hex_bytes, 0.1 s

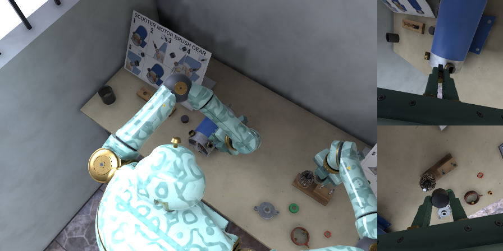R 400 1164 367, 0 100 -1, 49 -1 -87, 33. L 29 1192 531, -51 77 38, 62 64 -46, 9. Base. Camera 2143, -5 89 44, 100 6 0

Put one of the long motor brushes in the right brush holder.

800800800800800800C997ED87D7CF8628107FFFFF800800800
